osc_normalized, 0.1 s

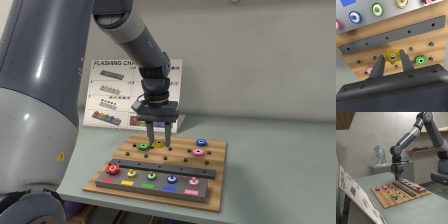R 542 -14 85, 1 0 -100, -2 100 0, 39. Base. Camera -50 -216 417, 90 26 -36, 26 -96 -5

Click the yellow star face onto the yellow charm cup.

[-0.123, 0.060, -0.001, -0.005, 0.006, -0.007, 0.99, 0.000, 0.000, 0.000]
